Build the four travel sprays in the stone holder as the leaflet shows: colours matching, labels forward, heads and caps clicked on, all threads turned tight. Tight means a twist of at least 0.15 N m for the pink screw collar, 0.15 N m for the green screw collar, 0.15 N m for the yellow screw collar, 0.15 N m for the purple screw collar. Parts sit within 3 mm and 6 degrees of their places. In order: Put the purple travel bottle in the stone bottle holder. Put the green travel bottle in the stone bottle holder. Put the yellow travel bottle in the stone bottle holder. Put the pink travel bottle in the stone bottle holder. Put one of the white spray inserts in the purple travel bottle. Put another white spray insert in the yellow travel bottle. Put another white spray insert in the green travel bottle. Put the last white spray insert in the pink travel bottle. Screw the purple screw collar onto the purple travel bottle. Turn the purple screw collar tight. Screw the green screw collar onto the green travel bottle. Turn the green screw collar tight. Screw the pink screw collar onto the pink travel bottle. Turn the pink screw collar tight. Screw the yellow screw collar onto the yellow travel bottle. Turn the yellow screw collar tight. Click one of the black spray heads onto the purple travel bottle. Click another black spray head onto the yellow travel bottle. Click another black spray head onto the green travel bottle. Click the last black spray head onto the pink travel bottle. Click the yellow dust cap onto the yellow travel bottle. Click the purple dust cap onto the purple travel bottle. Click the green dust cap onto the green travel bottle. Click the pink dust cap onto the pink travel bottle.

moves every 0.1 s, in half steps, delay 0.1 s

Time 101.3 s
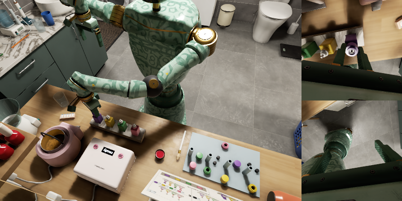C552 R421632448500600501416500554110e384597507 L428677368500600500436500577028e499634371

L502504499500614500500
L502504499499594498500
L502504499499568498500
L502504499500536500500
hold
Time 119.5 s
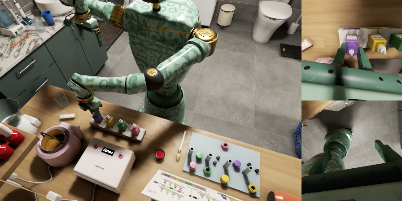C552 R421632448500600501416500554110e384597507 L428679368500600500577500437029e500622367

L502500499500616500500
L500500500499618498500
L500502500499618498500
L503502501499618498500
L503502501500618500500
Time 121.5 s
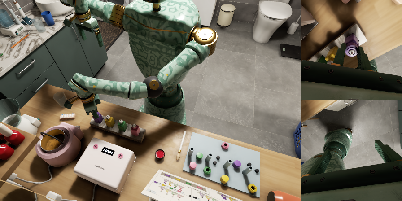C552 R421632448500600501416500554110e384597507 L428679368500600500466500594028e500635371

hold
hold
L500500500500504500510
hold
hold
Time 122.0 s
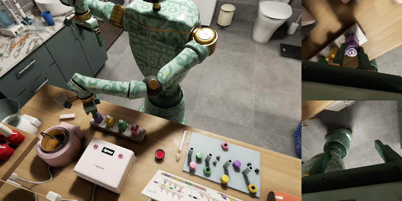C552 R421632448500600501416500554110e384597507 L428679367500600500467500594038e499635372

hold
L503488501
L503470501
L500456500
L500452500
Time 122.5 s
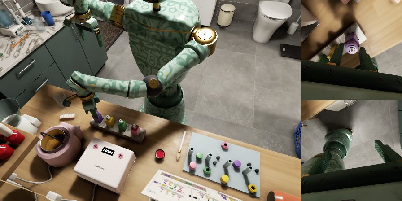C552 R421632448500600501416500554110e384597507 L428674367500600500468500595038e499632371

L508464499500498500500
L519482493500494500500
L538494482500488500500
L562498467500480500500
L588500455500470500500
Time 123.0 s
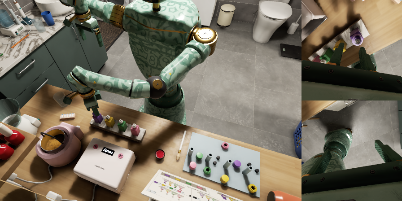C552 R421632448500600501416500554110e384597507 L436669364500600500459500591038e507631363

L608500446500462500500
L617500442502454499500
L621500441502448499500
L621500441502444499500
L621500441502442499500
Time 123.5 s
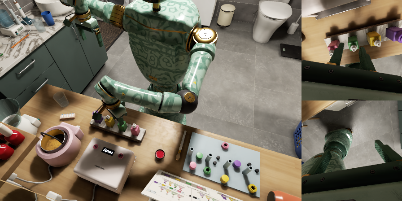C552 R421632448500600501416500554110e384597507 L466669348499600499425500566038e537631346

L621498441501442497500
L621498441501442497500
L623498440502442499500e616492498
L623500440502442499500
L623500440501444497500
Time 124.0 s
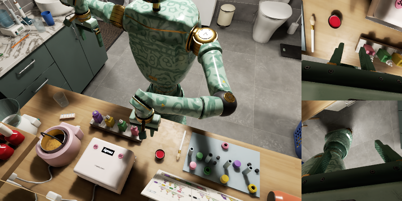C552 R421632448500600501416500554110e384597507 L499669332499600500402499518038e569628343

L621500441499444498500
L621500441500442500500
L622500443500442500500
L622498443499446498500
L621498441499452498500
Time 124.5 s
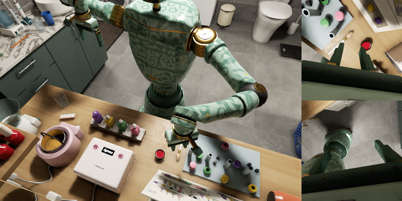C552 R421632448500600501416500554110e384597507 L531669316499600500406499466038e594624351

L612508444499460498500
L598524454500466500500
L576534464500476500500
L551536475499486498500
L528526488499492498500
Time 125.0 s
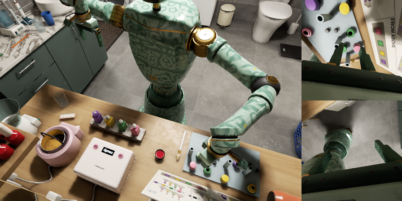C552 R422632448500600501416500554110e384597507 L554675305499600500419500442038e604624356

hold
L502502499
hold
hold
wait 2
L499498503
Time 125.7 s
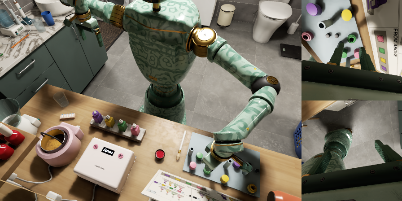C552 R421632448500600501416500554110e384597507 L556677304500600500420500440038e605625357

hold
L498498501
hold
hold
L501510502
L503522501
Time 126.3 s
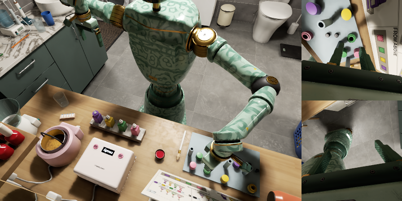C552 R421632448500600501416500554110e384597507 L555678304500600500420500440038e605625357

L503540501
L501558502
L500566500
L500562500
L501546502
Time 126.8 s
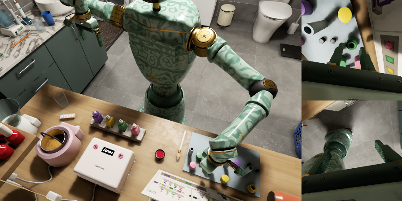C552 R421632448500600501416500554110e384597507 L555693304500600500420500440038e604629357

L501528502
L501512502
L500504500
hold
L500498500500500500461
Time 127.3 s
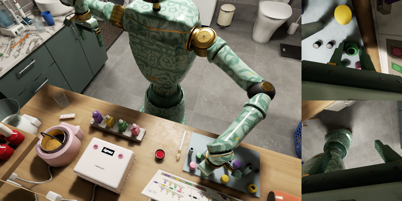C552 R421632448500600501416500554110e384597507 L555697304500600500420500440038e603631357

hold
hold
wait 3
L503482501
L503460501
L500430500
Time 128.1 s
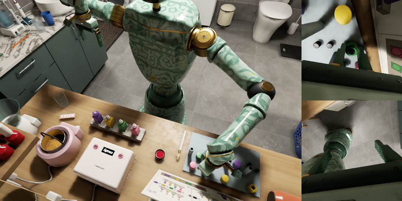C552 R421632448500600501416499554110e384597507 L556694304500600500420500440029e604629357

L496408501
L491402505500492500500
L481408511500482500500
L457434522502466499500
L434464535502448499500
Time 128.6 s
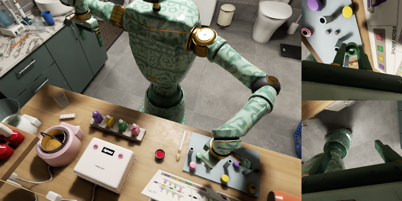C552 R421632448500600501416499554110e384597507 L552671306500600499426499432029e603623356

L410486545500430500500
L395494555501420502500
L388498560501414502500
L385498559501412502500e435482466
L385498559501412502500
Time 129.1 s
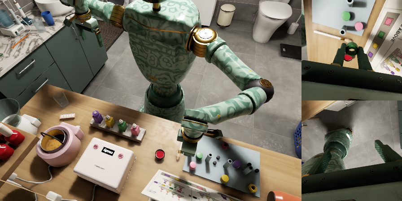C552 R421632448500600501416499554110e384597507 L530669318500600500479500402029e594622350

L386498561501412502500
L386498561499412503500
L388498560499412503500
L388498560501412502500
L386498561501410502500
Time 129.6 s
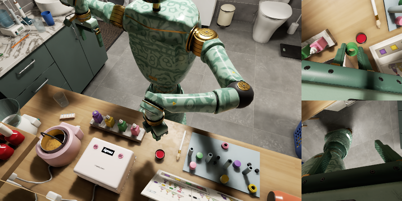C552 R421632448500600501416499554110e384597507 L499669334501600499557499418029e570616342

L385498559499410503500
L389498557499414504500
L402498553499422504500
L418498543499434503500
L443498529501454502500
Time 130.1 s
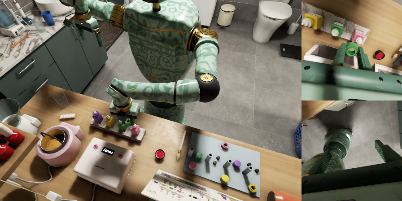C552 R421632448500600501416499554110e384597507 L468668351501600500600499490029e537606345

L466500519501472504500
L486500507501486502500
hold
L498498501
hold
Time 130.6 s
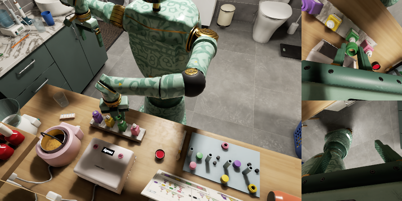C552 R421632448500600501416499554110e384597507 L461669354501600500600499509029e532605347

L501500502
L501508504
L500518506
L500522506
L500520506
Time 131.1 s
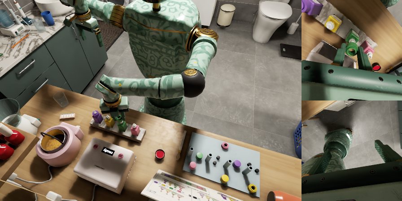C552 R421632448500600501416500554110e384597507 L461671355501600500600499509029e532606347

L501516504
L501514504
L501510502
L500506500
L500504500
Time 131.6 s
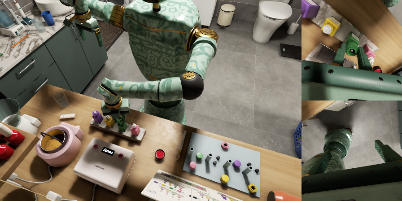C552 R421632448500600501416500554110e384597507 L461675356501600500600499509029e531609347

L500504500
L502504499
L503504501
hold
hold
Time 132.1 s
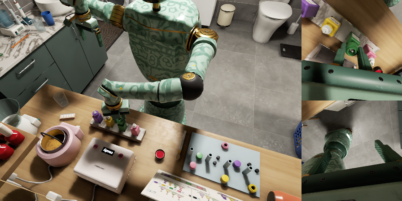C552 R421632448500600501416500554110e384597507 L461676355500600500600500509029e531609347

L500504500
hold
hold
hold
L503498501
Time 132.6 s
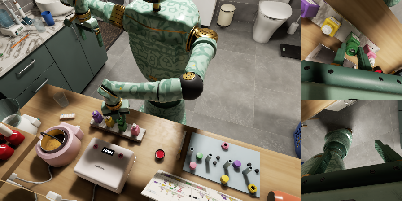C552 R421632448500600501416500554110e384597507 L461676355500600500600500509029e531609347

L503494501
hold
L502498499
L502502499
L500504500
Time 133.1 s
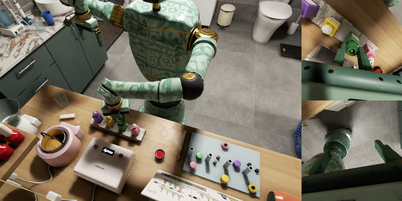C552 R421632448500600501416500554110e384597507 L461676355500600500600499509029e532609347

L501504502
L501504502
hold
hold
hold
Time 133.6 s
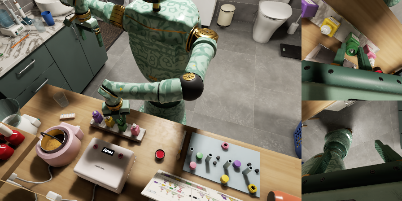C552 R421632448500600501416500554110e384597507 L461677355501600500600499509029e532609347

hold
hold
L503500501
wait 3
L500502500
L500504500500502500500
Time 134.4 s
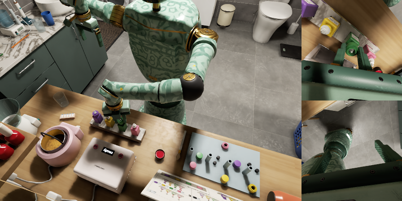C552 R421632448500600501416500554110e384597507 L461677355501600500600499509029e532609346

L500504500500520500500e506516498
L503502501500544500500
L503502501500576500500
L501502502499604498500
L501502502499616498500
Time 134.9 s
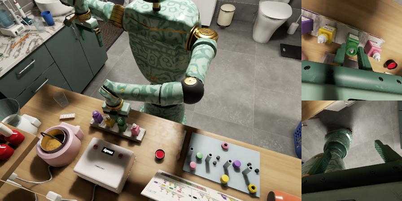C552 R421632448500600501416500554110e384597507 L461677356500600500590500457029e533615346

L501502502499620498500
L503504501499620498500
L502504499499620498500
L502504499501620497500e499542503
L503504501501618497500
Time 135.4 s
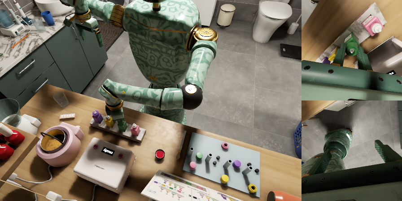C552 R421632448500600501416500554110e384597507 L461677356500600500502500400029e533624346

L503504501499618498500
L503504501500620500500
L503504501500620500500
L503504501499620498500e495540510
L503504501499620498500
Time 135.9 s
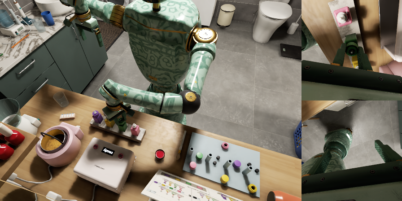C552 R421632448500600501416500554110e384597507 L461677356499600500417500444029e533631347

L503504501499620498500
L503504501499620498500
L503504501501620497500e492538513
L503504501501620497500
L503504501501620497500e495524510
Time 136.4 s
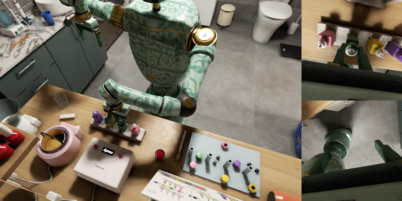C552 R421632448500600501416500554110e384597507 L461677356500600500419500559029e531642351

L503504501499620498500e498512507
L502504499500620500500e501506504
L502504499501618497500e501504502
L502504499501614497500e500502500
L502504499499590498500
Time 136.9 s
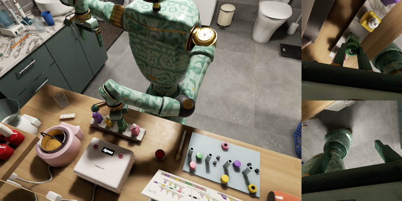C552 R421632448500600501416500554110e384597507 L461678355500600500515500599029e531643351

L503504501500562500500
L503504501500532500500
hold
hold
L503504501499502498510
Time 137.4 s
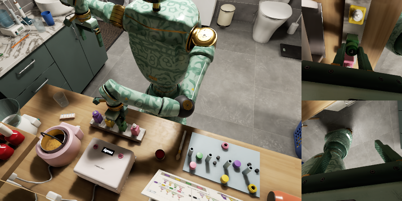C552 R421632448500600501416500554110e384597507 L461678355499600500542500591029e530645352

hold
L500502500
hold
L500498500500496500500
L501498502500480500500
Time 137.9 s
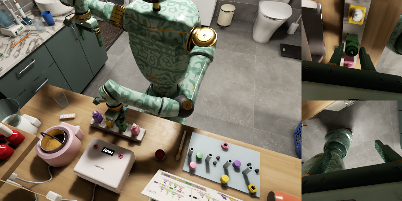C552 R421632448500600501416500554110e384597507 L461678355500600500542500591039e530645352

L501496502501458502500
L501496502501424502500
L500498500500396500500
L500498500500386500500
L500498500501384502500
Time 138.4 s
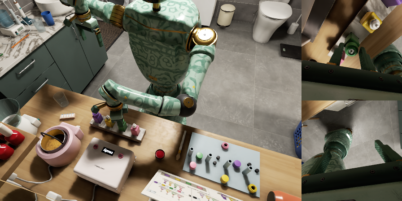C552 R421632448500600501416500554110e384597507 L461678356500600500469500595039e532638349

L500498500501382502500
L502498499500382500500e504472492
L503498501500382500500
L501500502498382501500
L500498500498382501500
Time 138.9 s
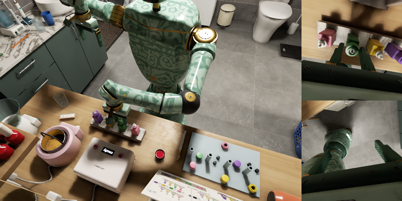C552 R421632448500600501416500554110e384597507 L461678356500600500403500525039e533631347

L500498500501382502500
L500498500501382502500
L501498502500382500500
L501498502500382500500
L501498502501382502500
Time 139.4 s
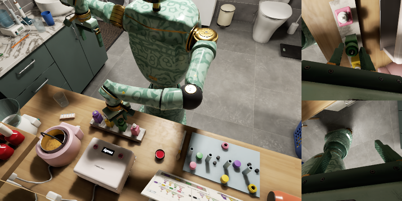C552 R421632448500600501416500554110e384597507 L461678356500600500443500418039e533619346

L500498500501382502500
L502498499501384502500
L501498502500384500500
L501498502500382500500
L500498500501382502500
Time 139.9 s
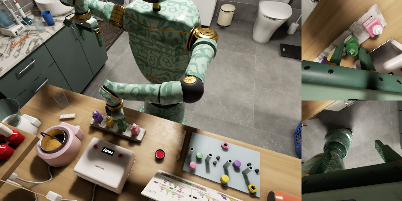C552 R421632448500600501416499554110e384597507 L461678356500600500538500407039e532612346

L500498500501382502500
L501500502500382500500
L501500502500388500500
L500498500501412502500
L502498499501442502500
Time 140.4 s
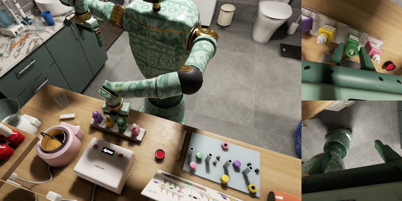C552 R421632448500600501416500554110e384597507 L461678356500600500600500495039e530602348

L503498501500470500500
L501498502500490500479
hold
hold
hold
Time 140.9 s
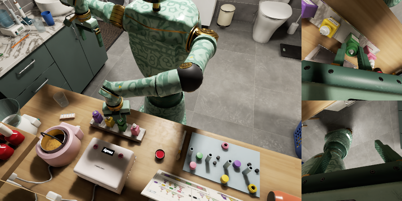C552 R421632448500600501416500554110e384597507 L461678356500600500600500509028e530600349

L500500500500504500500
L500500500500520500500
L500500500498542501500
L502502499498576501500
L502502499500604500500
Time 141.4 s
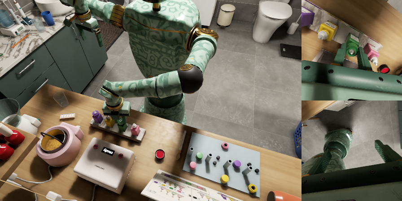C552 R421632448500600501416500554110e384597507 L461678356500600500597500476028e531603348

L500502500499616498500
L500502500499618498500
L500502500500618500500
L500502500500618500500
L500502500500618500500
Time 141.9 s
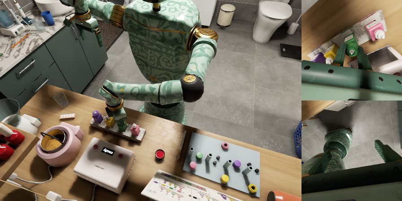C552 R421632448500600501416500554110e384597507 L461678356500600500523500403028e532613346

L501502502499618498500
L501502502499618498500
L501502502500618500500
L501502502502618499500
L501502502499618498500
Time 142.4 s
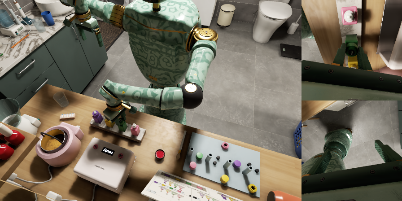C552 R421632448500600501416500554110e384597507 L461678355500600500431500428028e533620346

L501502502499618498500e499540504
L503502501499618498500
L503502501501618497500
L503502501501618497500
L503502501499618498500
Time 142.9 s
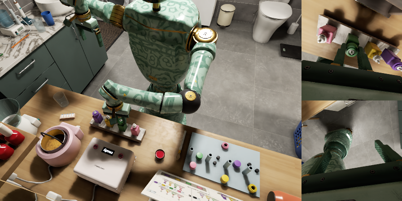C552 R421632448500600501416500554110e384597507 L461678356500600500404500530028e533629347

L503504501499620498500
L503504501499618498500
L503504501499618498500e494538513
L503504501499618498500
L502504499501614497500
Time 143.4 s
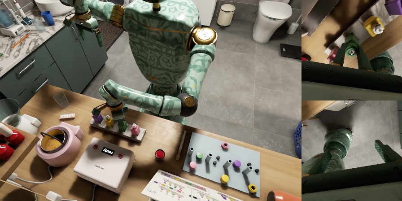C552 R421632448500600501416500554110e384597507 L461678356499600500495500600028e532640350

L502504499501590497500
L503504501499558498500
L503504501500530500500
L503504501500510500500
hold
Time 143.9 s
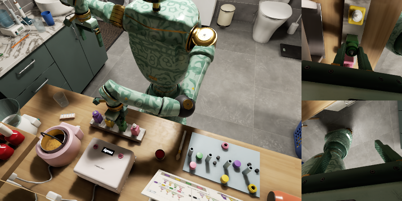C552 R421632448500600501416500554110e384597507 L461678356499600501543500590028e531643351

hold
L502504499499500498511
hold
hold
hold
L501496502500488500500e498502501
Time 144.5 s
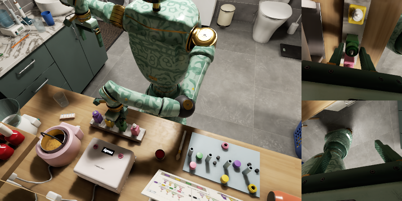C552 R421632448500600501416500554110e384597507 L461679355500600500543500590039e531644352

L501496502500470500500
L501498502500440500500
L500498500498408501500
L500498500499390503500
L500498500501384502500
